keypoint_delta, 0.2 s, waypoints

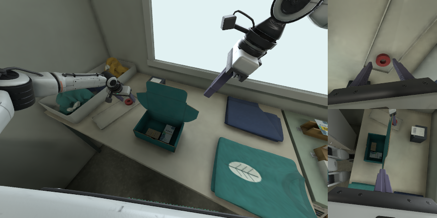R 165 265 311, -28 95 13, 40 -1 92, 0. L -252 536 556, 5 91 40, -99 0 12, 76. Base. Head 7 49. Camera 574, 0 75 66, 100 0 0

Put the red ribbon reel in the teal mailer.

R500500500 L501515500498499500498501500 B500500500 E500499
